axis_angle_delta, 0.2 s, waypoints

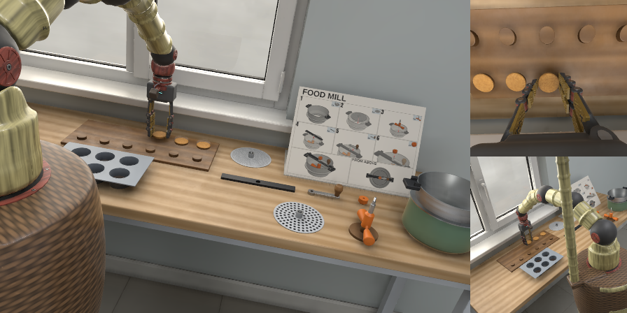R 746 305 42, 0 0 -100, -46 89 0, 48. Base. Camera -222 -603 668, 76 46 -47, 57 -81 13

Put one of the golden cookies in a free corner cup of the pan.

position: -1.5 0.3 2.3; rotation: -0.39 0.92 0.10 0.1; gripper: 4.6
base: 0.0 0.0 0.0
